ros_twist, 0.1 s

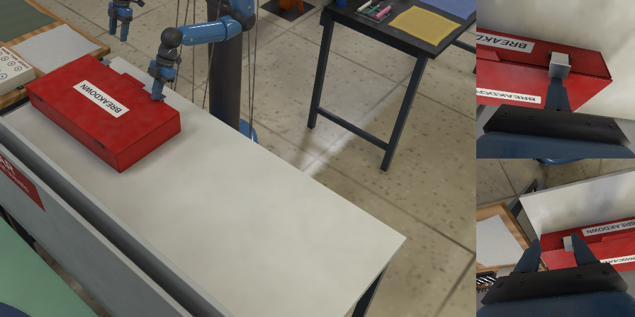R 319 -180 170, 30 1 -96, -1 100 0, 60. L 429 175 121, 44 1 -90, -2 100 0, 0. Base. Camera 1298 1365 1305, -52 -46 -72, -68 73 3

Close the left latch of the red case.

right_twist: {linear: {x: 0.000, y: 0.000, z: 0.000}, angular: {x: 0.00, y: 0.00, z: 0.00}}
right_gripper: {position: 0.060}
left_twist: {linear: {x: -0.034, y: 0.000, z: 0.076}, angular: {x: 0.01, y: 0.02, z: 0.00}}
left_gripper: {position: 0.000}
cmd_vel: {linear: {x: 0.000, y: 0.000}, angular: {z: 0.00}}
